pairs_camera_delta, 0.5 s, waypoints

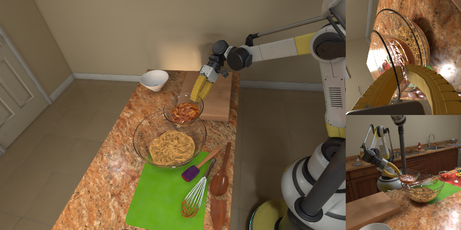R 99 -63 983, -48 87 8, 54 22 82, 7. Camera 858, -12 -71 -69

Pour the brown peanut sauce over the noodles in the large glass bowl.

position x=-13 y=-13 z=-5 rotation rx=+6.9 ry=+1.1 rz=-8.3 grip=-6
